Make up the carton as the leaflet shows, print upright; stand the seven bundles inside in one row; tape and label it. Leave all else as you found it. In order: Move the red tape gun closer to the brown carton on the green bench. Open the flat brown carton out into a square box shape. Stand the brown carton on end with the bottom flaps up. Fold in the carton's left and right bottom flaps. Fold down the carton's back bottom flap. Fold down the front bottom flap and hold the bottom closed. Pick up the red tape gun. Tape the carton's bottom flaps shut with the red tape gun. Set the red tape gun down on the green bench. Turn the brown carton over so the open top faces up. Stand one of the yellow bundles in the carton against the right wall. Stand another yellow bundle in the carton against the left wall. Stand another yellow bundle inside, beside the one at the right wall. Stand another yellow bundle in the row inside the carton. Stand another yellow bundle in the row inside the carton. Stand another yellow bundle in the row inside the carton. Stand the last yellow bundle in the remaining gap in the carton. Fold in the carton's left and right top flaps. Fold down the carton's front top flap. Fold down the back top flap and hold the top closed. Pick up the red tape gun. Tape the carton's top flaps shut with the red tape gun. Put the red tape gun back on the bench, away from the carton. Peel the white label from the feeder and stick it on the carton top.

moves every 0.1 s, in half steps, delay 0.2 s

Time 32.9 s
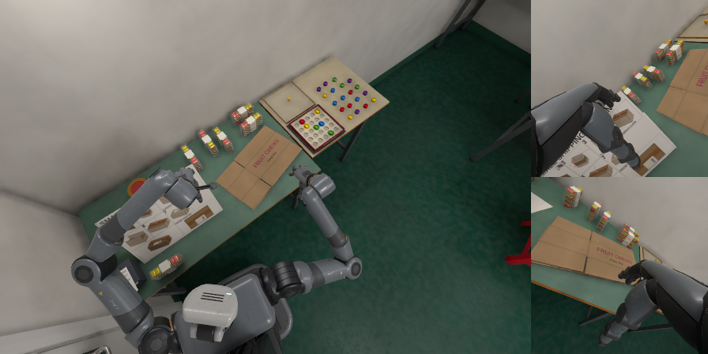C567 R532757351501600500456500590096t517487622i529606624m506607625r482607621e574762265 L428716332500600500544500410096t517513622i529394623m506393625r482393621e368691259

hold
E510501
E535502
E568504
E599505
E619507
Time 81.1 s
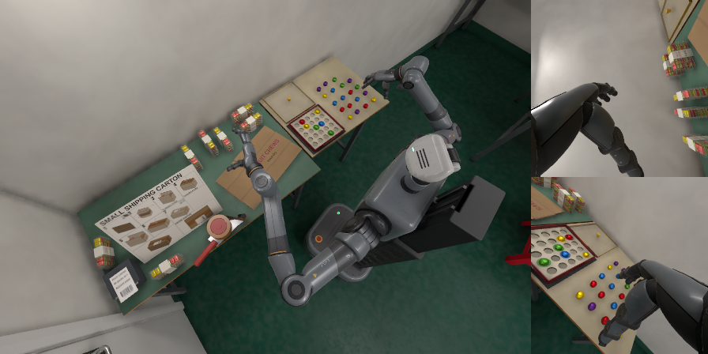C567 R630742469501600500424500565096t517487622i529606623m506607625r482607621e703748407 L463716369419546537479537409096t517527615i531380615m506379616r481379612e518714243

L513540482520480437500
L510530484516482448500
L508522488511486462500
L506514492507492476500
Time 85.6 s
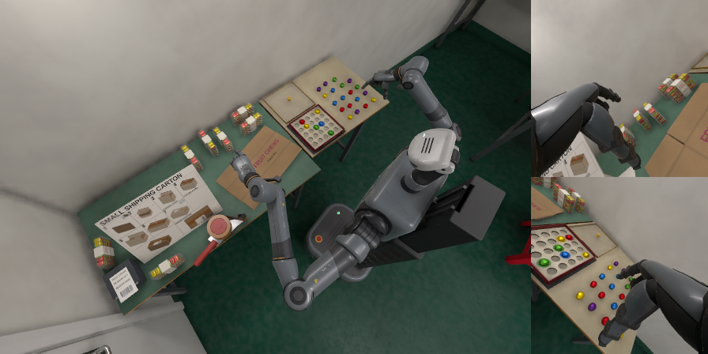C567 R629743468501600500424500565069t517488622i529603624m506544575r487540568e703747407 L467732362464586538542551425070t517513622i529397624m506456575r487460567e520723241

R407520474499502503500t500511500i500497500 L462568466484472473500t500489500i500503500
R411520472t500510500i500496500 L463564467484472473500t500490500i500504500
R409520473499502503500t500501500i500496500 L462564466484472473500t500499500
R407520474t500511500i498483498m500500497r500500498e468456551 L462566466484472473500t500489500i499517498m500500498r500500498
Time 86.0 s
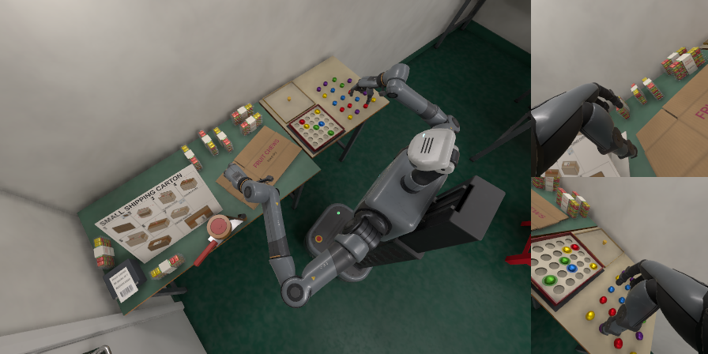C567 R610747463501600500425501566048t517501624i527587625m506544575r487540567e700743415 L459747354476595521565532431048t517499624i527413625m506456575r487460567e518723243

R407520474t500502500i500499500m500500499r500501500 L464570469485476476500t500498500i500501500m500499500r500500501
R409520473499502503500t500501499r500500501 L469572475487478480500t500499499i500498500m500500501r500500501
R410518474t500498499m500500501r500500501 L479576482491484487500t500502499m500500501r500500501
R408518475499502503500m500500501 L489580492
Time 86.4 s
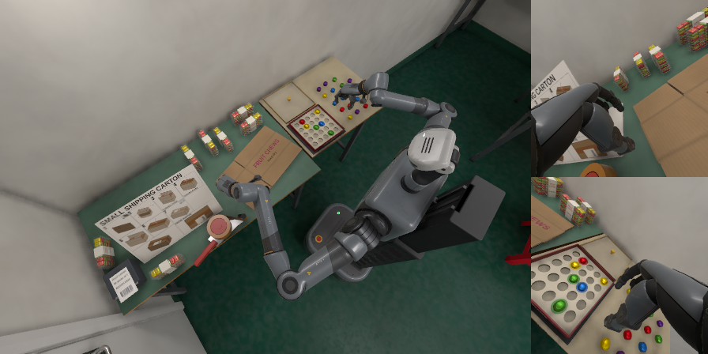C567 R589751457500600500425500567033t517510624i526576624m506544573r487540566e692733426 L452762347494600507582509443033t517490624i526423625m506456574r487460566e515727248

R407518474 L496564497
R407518472 L499532498498500501500
R408518471499500503500
R407520472499502503500 L503498501500500500500
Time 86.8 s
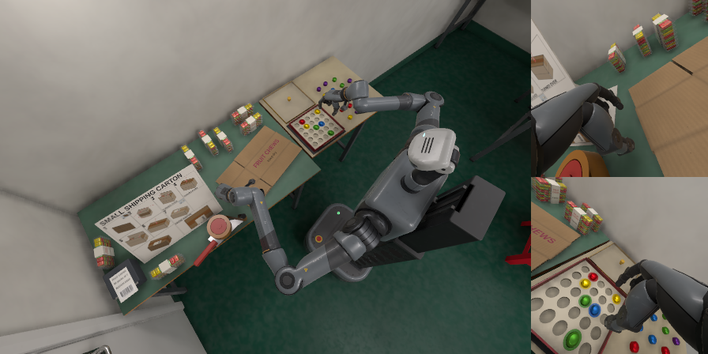C567 R570756452500600499427500568039t517509623i527584625m506544575r487540567e677730437 L449778344500600502586501449039t517491623i527416625m506456575r487460567e515733251

R407520474
R409518473
R409518473
R409520473499502503500
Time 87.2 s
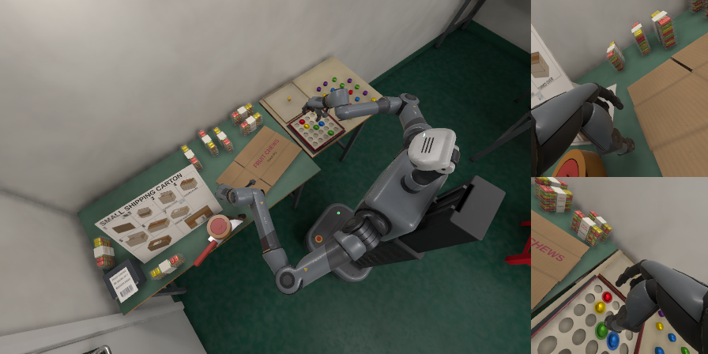C567 R550760446499600498427500569039t517509623i527584625m506544575r487540567e655738441 L449778344499600502586501449039t517491623i527416625m506456575r487460567e515733251

R412524474
R416532476
R434550482502502504500
R463574490
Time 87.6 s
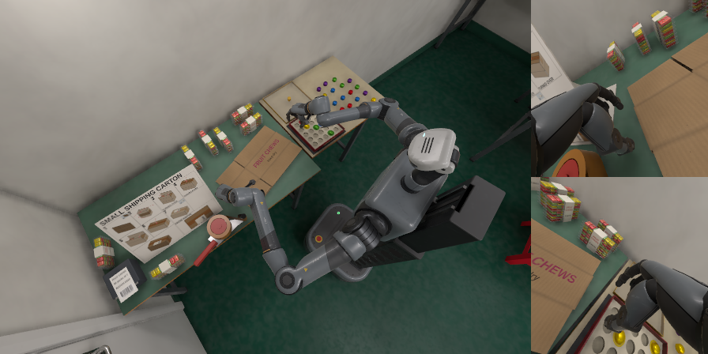C567 R532764441498600498428500569039t517509623i527584625m506544575r487540567e635742439 L449778344499600502586501449039t517491623i527416625m506456575r487460567e515733251

R489570497499500503500e502522490 L500498500
R501536502
hold
hold
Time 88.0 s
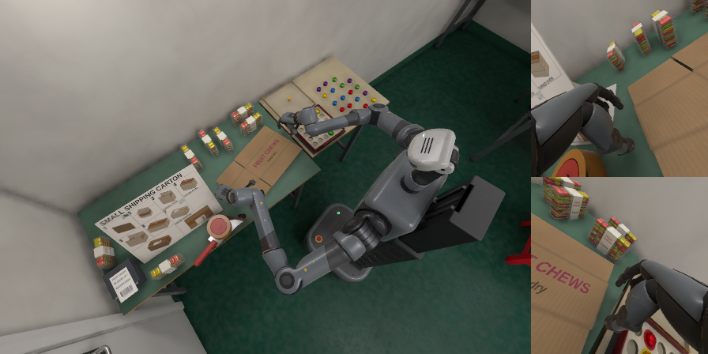C567 R520778437498600498428500570039t517509623i527584625m506544575r487540567e628746435 L449779344499600502586501449039t517491623i527416625m506456575r487460567e515733251

hold
R502522504 L500522500
R504544507 L502542499
R504544507 L502542499
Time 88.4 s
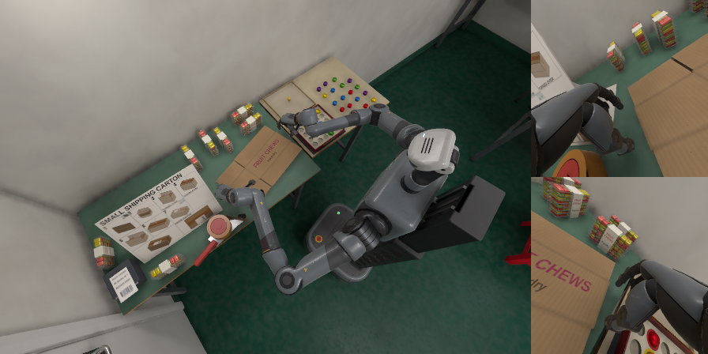C567 R520779437497600498428499570039t517509623i527584625m506544575r487540567e628747435 L449778344499600502586501449039t517491623i527416625m506456575r487460567e515733251

R500532504 L500530500
R501522502 L500518500
R503518501 L500516500
R503516501 L500510500
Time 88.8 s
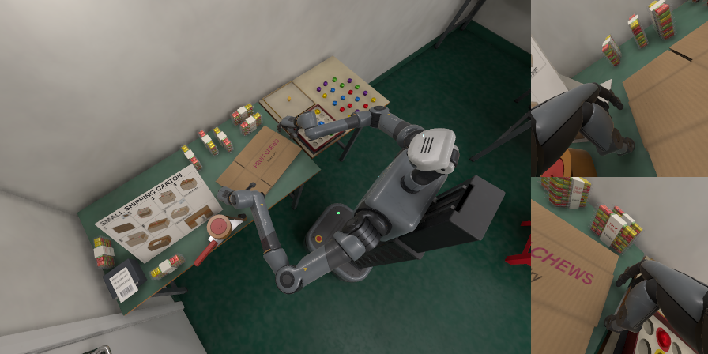C567 R521786439497600498428499570039t517509623i527584625m506544575r487540567e630749434 L449786344500600502586501449039t517491623i527416625m506456575r487460567e516737252

Rt500500501
hold
hold
R502508499 L501500506
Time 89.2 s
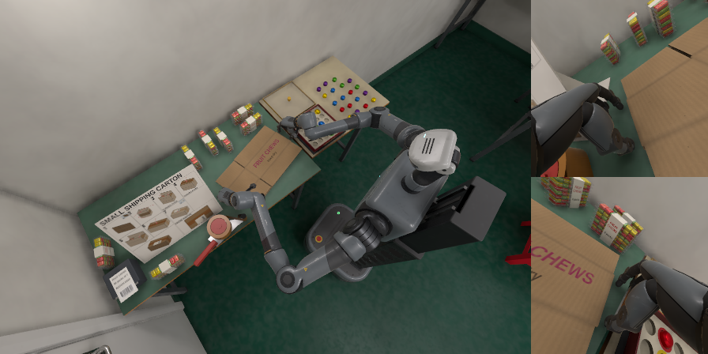C567 R521787439497600498428499570039t517508623i527584625m506544575r487540567e630750433 L450788344499600502586502449039t517491623i527416625m506456575r487460567e516738252

R501502497 L506498511
R496500493t500503500i500495500m500500499r500500499 L508498512t499500501
R491500487t500508499i499491499m500500497r500500497 L507498510
R490502485t501512499i499488499 L507498510
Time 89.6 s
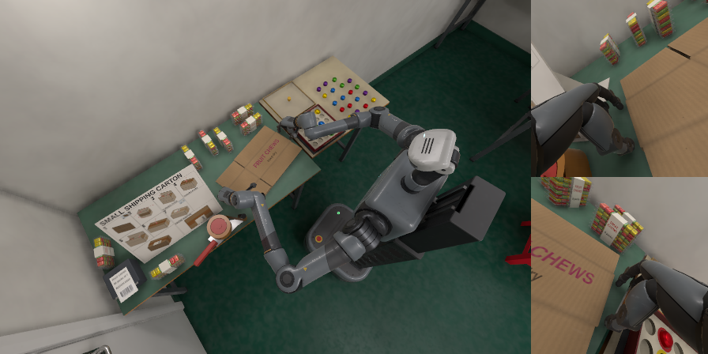C567 R520787439497600497428500570038t517509624i527584625m506544575r487540567e630750434 L450788345500600502586501449039t517491623i527416625m506456575r487460567e516738252

R491502487t501497500i501504500m500500501r500500501 L506500508
Rt501493500 L503500505t501500500
Rt501490500i501511500 Lt501498500i500505500
Rt501491500i501508500 Lt501491499i499512499m500500497r500500497
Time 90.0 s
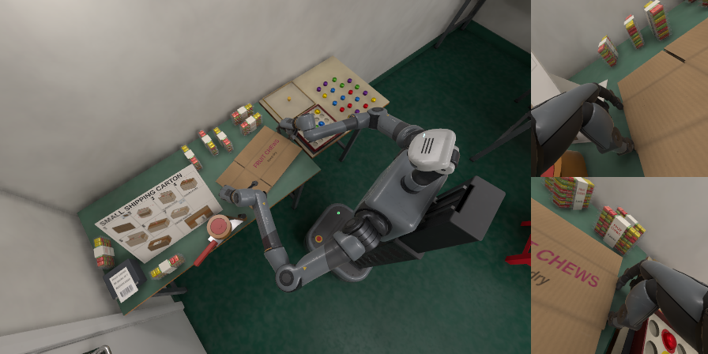C567 R519787436497600498429500570027t516516623i526575625m506544572r487540565e628750433 L451788347499600502586501449039t516492624i527416625m506456575r487460567e516739253

Rt501493500 Lt502483498i499519497
R497500495t501493500i500505500 Lt501486498i499513498m500500497r500500497
Rt502495500 L505502504t501495500i500503500m500500497r500500497
R496500493t503500500i500501500 L505500506t499512501i501485502m500500503r500500503
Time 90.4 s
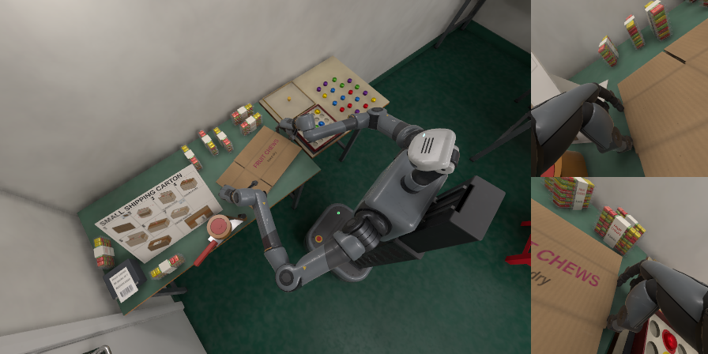C567 R519787436497600498429499570040t516508623i527585625m506544575r487540567e627750433 L451787347499600501586502450027t517484623i526425624m506456573r487460565e516739253

R496492493t503509500i500493500m500500499r500500499 L506500508t500515501i502481501
Rt503518499i499485499m500500497r500500497 L505502506i502481500
R495494496t502525498i498477498 Li501488499
R500500500500500500500t502517498i499482497m500500497r500500497 L500500500500500500500t501505500i501491500
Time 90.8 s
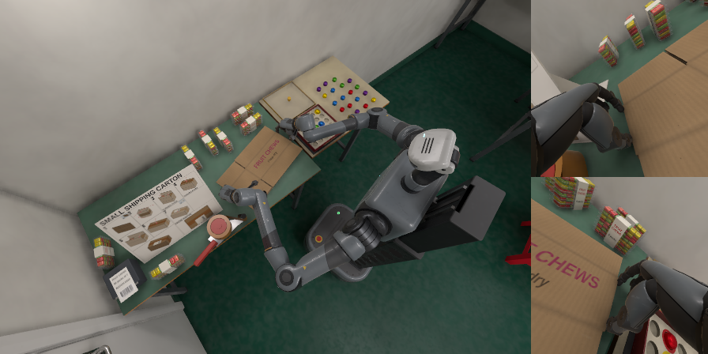C567 R519787436497600498429500570042t515507623i527586625m506544575r487540567e627750433 L451787347499600501587502450031t517486624i527420625m506456574r487460566e516739253

Rt501509499i499489498m500500497r500500497 Lt502505500i500496500
Rm500500497r500500497 Lt504504500i500502500
Ri500499500m500500497r500500497 Li499507500
Rm500500497r500500497 Lt504501500i499508500
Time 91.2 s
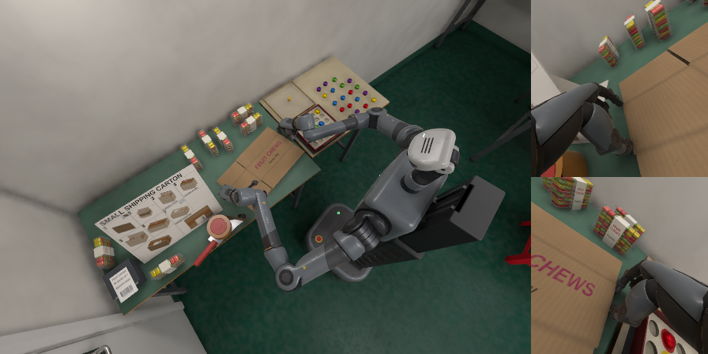C567 R519787436497600498429500571009t518529621i525565623m506544571r487540563e627750433 L451787347499600501586502450044t515492623i528407625m506456575r487460567e516739253

Rt499489502i501512502m500500503r500500502
R497494495t499486502i501514502m500500506r500500506 L504502503t505499501
R495486491500498500500t499482501i502521501 L507504505501500497500
R494480489498496501500t500486501i502518500m500500504r500500504 L510506506503500496500t504498501
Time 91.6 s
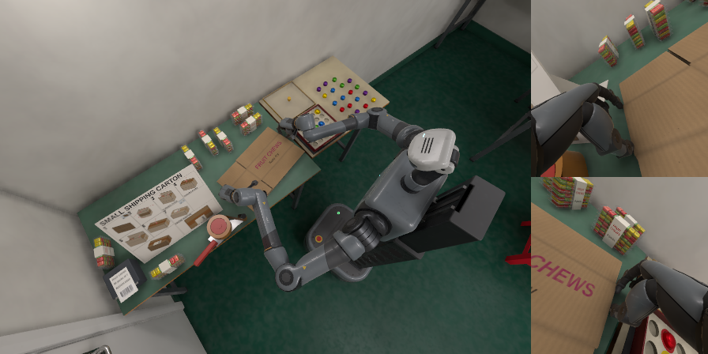C567 R519787436497600498429500571011t518528622i525567623m506544568r487540560e627750433 L451787347499600501586502450042t515494623i527415625m506456575r487460567e516739253

R493478490t500489500i501514499r500500502 L507506505506500495500
R494478492t501491500 L505506504511502490500t505498500i500501501
R493478490t502493500 L504506503518502486500
R494484489t503493500i500502500 L505508504522500482500t505498500
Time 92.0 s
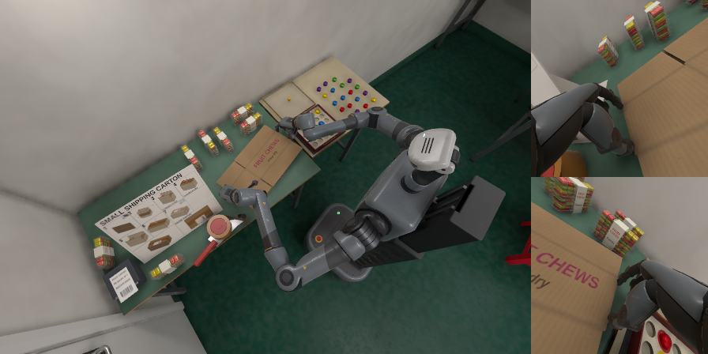C567 R518784436498600498429500570038t515512624i527589625m506544575r487540566e626749433 L452787347500600503586501450041t516493624i527415624m506456575r487460567e516739253

R494490489i500501500 L505510504525500478500i500502500
R493496490t504495500i500499501 L505510504527502477500
R492498488t505496500i500499501 L505508506526502480500t506498500
Ri500498500 L506508508520500483500
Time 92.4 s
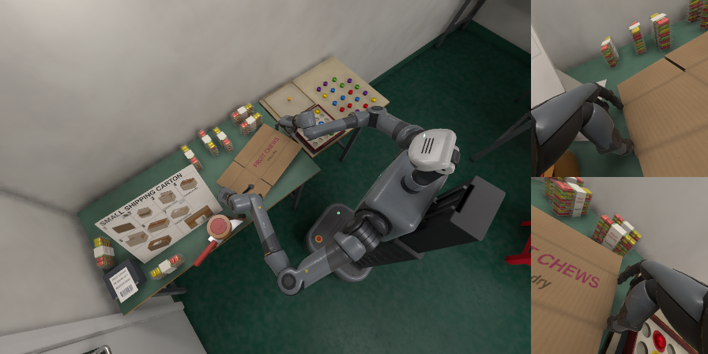C567 R518781436498600498429500570042t514508624i527590625m506544575r487540567e626748433 L452787347511598517586499450040t516492624i527415625m506456575r487460567e518739250

Rt506497500i500498500 Lt506497500
L510504511504502495500i500503500
Rt506499500i500498500 Lt507497500
Rt507499500
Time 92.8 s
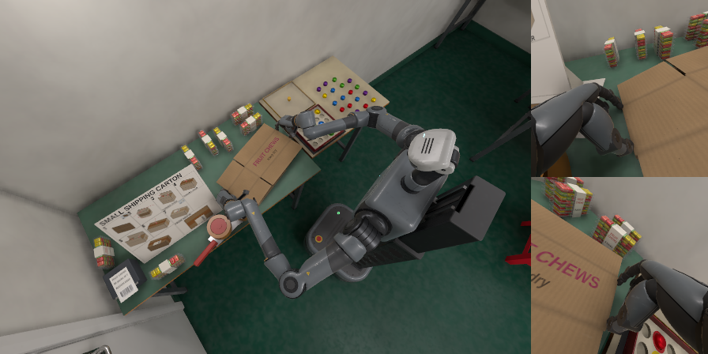C567 R518781436498600498429500570042t515506623i527587625m506544575r487540567e626748433 L451788346520593530586497450040t515492623i527415625m506456575r487460567e519740249

R494496489497498504500t507500500i500498500 L511504512499502498500t508497500
R494486489494498505500t507501500 L512502514496502502500i500504500
R496478493495502512500i500498500 L513502516
R499472494502510521500 L513502516499500498500
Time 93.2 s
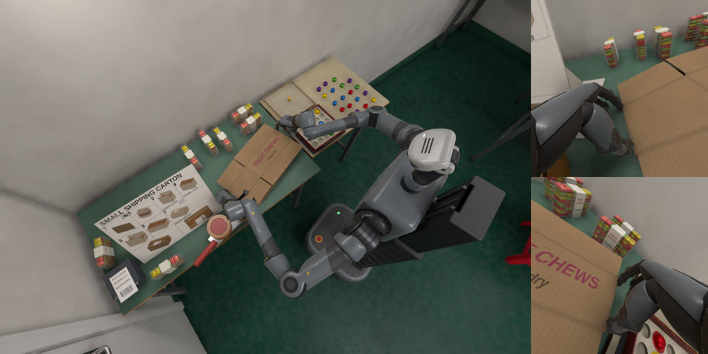C567 R518780436497600498429499570042t515506623i527585625m506544575r487540567e626748433 L451788347521593530586497449040t515492623i527415625m506456575r487460567e519740249

R499470494510512528500t508502501 L512502514t508496501
R500470491517506532500 L512504514t509496501i500505501
R499472489520500535500t510502501 L512504514
R498472488521498536500t511502501e537516497
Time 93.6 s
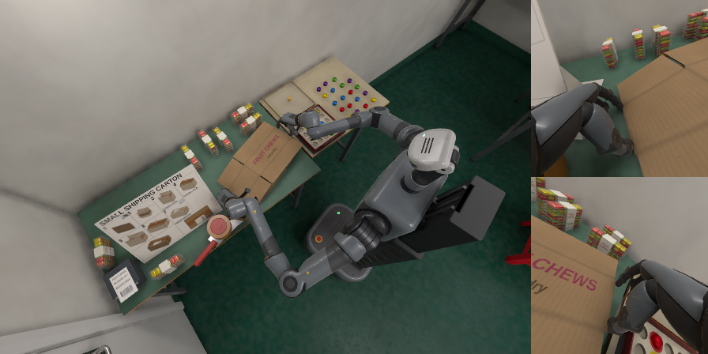C567 R518776436486599499433491573041t514507623i527584625m506544575r487540567e630750434 L452788348519594528586498449040t516492623i527415625m506456575r487460567e519740249

R495476487514488531500e538504503 L512504514i499506500
R490480485503466519500t512501500 L515506515
R487482484495450507500 L515506517
R485480485491446505500t513500500 L516506519i499507500
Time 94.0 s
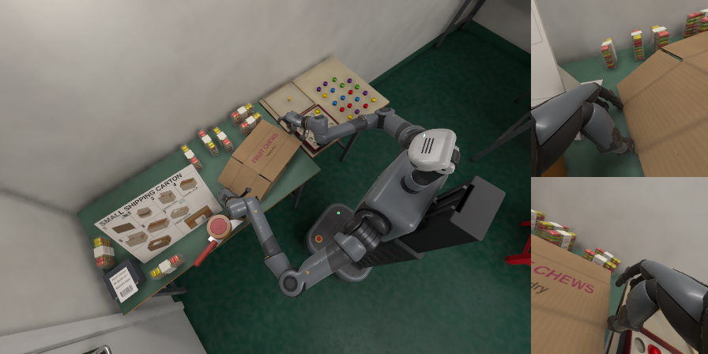C567 R518768436461591514436462567038t514509624i527584625m506544575r487540567e639752434 L453788348519594528586498449039t517491624i527414625m506456575r487460567e519740249

R486476489487458500500 L518506522
R487470493478478489500t512500500 L525506530
R486464491476494479500 L531506538i499507499
R486464489482500473500 L535506545t507497499
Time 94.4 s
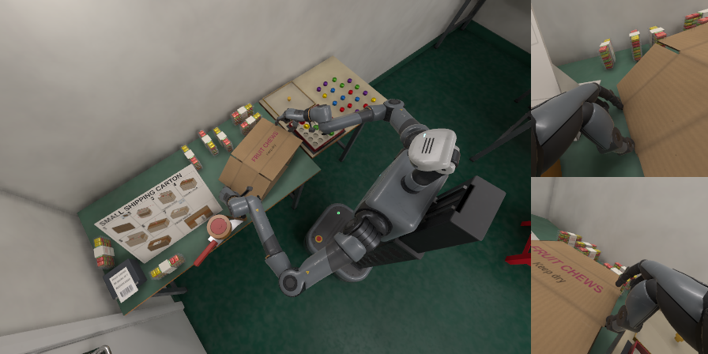C567 R516763434458591495417464542039t517508623i527584625m506544575r487540567e645742439 L454788350519594528586498450039t517491624i527415625m506456575r487460567e519741250

R487468489489502479500t508503501 L540506551503502494500
R491470487494502489500t506504501e473472505 L545506558509502491500
R490476485t503504501 L542506555518502486500t507497500
R486486482 L535506545524502481500
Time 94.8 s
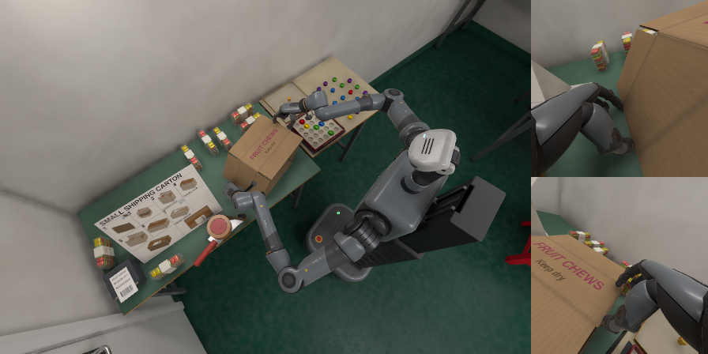C567 R514754432474595482411484542041t522506623i527584625m506544575r487540567e637730443 L460788357520594529586497449038t517491623i527416625m506456575r487460567e519744253

R481498476t501503500 L520506526524500481500
R477506469t500503500 L507504510519500484500t503497500
R482510473t498502500i500499500 L502504504512500489500t502499500i500500501e503498496
R491508487t497502500 L501502502t501500500i500499501
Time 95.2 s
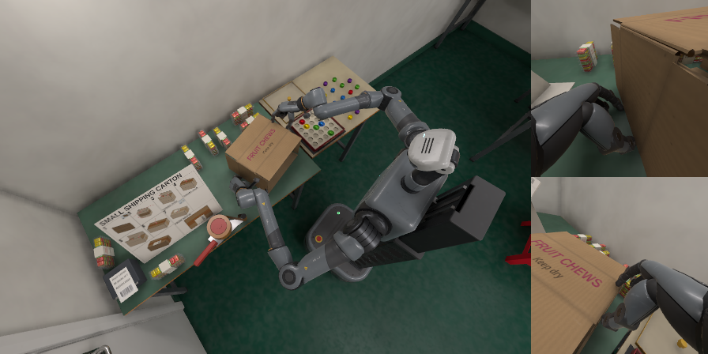C567 R512750429475595481411485543039t523509624i527585625m506544575r487540567e633728443 L467789366530586541585495448034t521489623i527421624m506456575r487460567e520749255

Rt496501500 Lt500501500i500497501
Rt496501500i500498500 Li500496501
Rt497499500 Lt499501500i500496500
Rt498498500 Lt499502501i501495500
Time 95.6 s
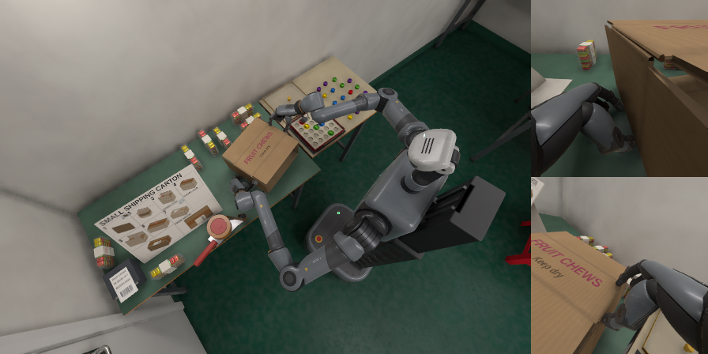C567 R509750425474595481411484543037t520511624i527585625m506544575r487540567e630729442 L467789366534582546585495448033t521488623i526421625m506456575r487460567e520748254

Ri500498500 Lt498502501i500494500
Lt498502501
Lt498502500i501495500
R500506500 Lt497502500
